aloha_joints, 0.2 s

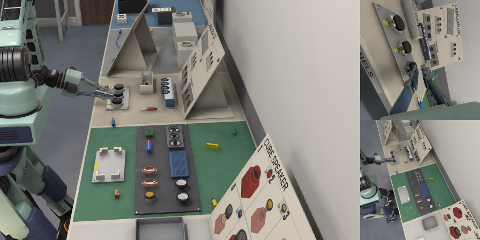R joints -93 59 -2 117 -86 68 -94, 284 386 52, 94 0 -34, 34 -1 94, 13. Torso joints 370. Base. Camera 466 -1456 894, 5 88 -47, 100 -6 -2
[-1.631, 1.034, -0.040, 2.037, -1.505, 1.192, -1.640, 0.09, 0.370, 0.000, 0.000, 0.000]

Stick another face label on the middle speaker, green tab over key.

[-1.612, 1.037, -0.056, 2.027, -1.528, 1.177, -1.647, 0.09, 0.370, 0.000, 0.000, 0.000]
